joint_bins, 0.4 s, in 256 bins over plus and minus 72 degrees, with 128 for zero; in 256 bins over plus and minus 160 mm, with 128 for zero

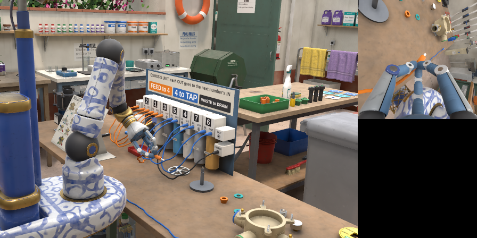R joints -13 20 30 129 125 -76 34, 380 35 195, 21 -74 -64, -75 -54 38, 1, tips 0 -8 147, 6 4 145, -8 8 148. Torso joints 516. Base. Camera -477 -1169 741, 61 75 -26, 78 -62 4

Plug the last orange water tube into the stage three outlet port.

130 125 127 132 128 130 127 0 128 128 128 128 128 128 128 128 128 128 128 128 128
